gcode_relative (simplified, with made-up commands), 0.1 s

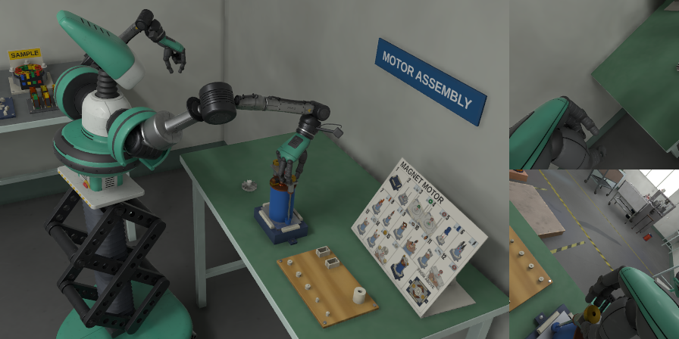R 371 -530 233, -1 1 -100, -100 -7 1, 26, tips 13 22 124, 24 62 125, 6 65 126, -11 43 56, -22 42 51. L 410 183 338, -1 0 -100, -91 42 1, 8, tips 15 -31 124, 15 -63 126, 7 -44 74, -10 -40 66, -22 -39 59. Base. Camera -630 -1512 1161, 55 64 -54, 77 -64 3

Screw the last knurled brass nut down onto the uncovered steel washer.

T1 G91 G1 X0.0 Y0.0 Z0.0 A0.0 B0.0 C0.0 S29.8
T1 M100 (thumb) -0.4 1.0 0.0
T1 M100 (index) 0.0 2.0 0.0
T1 M100 (middle) 0.0 1.2 0.0
T1 M100 (ring) 0.2 -1.3 1.1
T1 M100 (little) -0.4 -1.0 1.1
T2 G91 G1 X0.0 Y0.0 Z0.0 A0.0 B0.0 C0.0 S7.3
